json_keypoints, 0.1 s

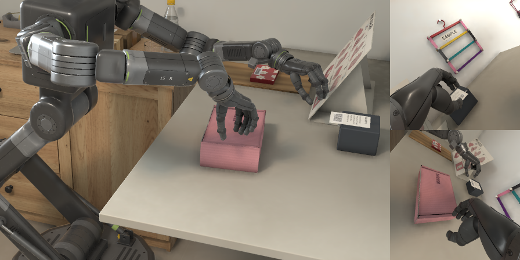R 543 -199 973, 0 0 -100, 48 88 1, 39, tips 15 20 124, 21 75 125, 4 74 126, -13 75 121, -27 77 109. L 723 101 969, 56 -32 -77, -66 38 -64, 30, tips 15 -25 124, 24 -69 126, 6 -70 125, -10 -40 66, -21 -39 60. Base. Camera 820 -1547 1680, -24 86 -46, 96 28 4
{"right": {"points": [542.8, -199.4, 1092.9, 529.2, -225.2, 972.8, 557.5, -172.9, 973.1], "thumb": [14.7, 19.9, 124.4], "index": [21.0, 74.5, 125.0], "middle": [4.1, 74.3, 125.6], "ring": [-12.6, 75.3, 121.3], "little": [-27.1, 77.1, 109.1]}, "left": {"points": [655.9, 139.3, 1061.2, 706.5, 110.5, 953.3, 739.4, 91.5, 985.3], "thumb": [15.0, -24.8, 124.3], "index": [23.7, -69.4, 125.6], "middle": [6.2, -69.5, 125.4], "ring": [-9.8, -40.3, 65.8], "little": [-21.3, -39.0, 59.5]}, "base": [0.0, 0.0, 0.000]}

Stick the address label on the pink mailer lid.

{"right": {"points": [543.1, -199.4, 1092.1, 529.4, -225.1, 972.0, 557.7, -172.9, 972.2], "thumb": [14.9, 19.6, 124.4], "index": [21.0, 74.6, 125.0], "ring": [-12.6, 75.1, 121.3], "little": [-27.1, 76.9, 109.2]}, "left": {"points": [648.0, 144.3, 1036.6, 708.8, 109.0, 936.1, 738.4, 91.8, 972.6], "index": [23.7, -69.5, 125.6], "middle": [6.2, -69.7, 125.5], "ring": [-9.8, -40.4, 65.8], "little": [-21.6, -38.9, 59.9]}}
